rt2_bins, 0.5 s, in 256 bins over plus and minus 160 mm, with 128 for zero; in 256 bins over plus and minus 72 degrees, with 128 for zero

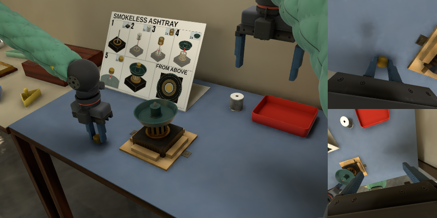R 814 -358 282, 0 0 -100, 0 -100 0, 110. L 631 60 21, 0 0 -100, 23 -97 0, 29. Base. Camera 239 -564 570, 62 55 -55, 63 -78 -7

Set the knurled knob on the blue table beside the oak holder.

0 128 128 128 128 128 128 0 128 128 124 128 128 128 255 128 128 128
